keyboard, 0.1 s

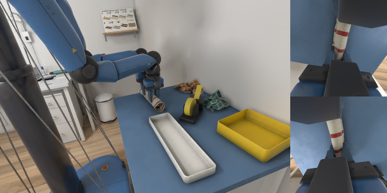R 12 356 723, -5 99 13, 93 0 36, 27. L -25 357 823, 5 99 -13, -94 0 -35, 27. Base. Camera 397, -4 42 91, 100 10 0

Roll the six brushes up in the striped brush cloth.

R> d1 r6 w1 i1 l3 x10 L> d1 r6 w1 l3 x10
